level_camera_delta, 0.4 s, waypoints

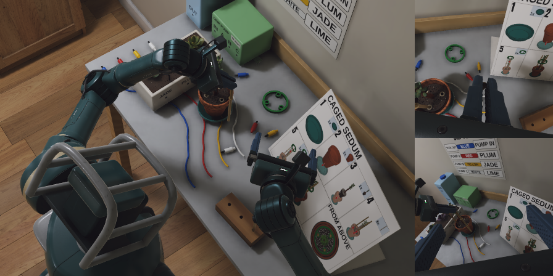R 192 1127 623, 20 40 89, 96 11 -26, 110. L 94 1311 915, 67 73 14, 19 1 -98, 6. Base. Camera 1623, 2 87 50, 100 -2 0

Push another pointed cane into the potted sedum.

R500500500 L483502586500479500494
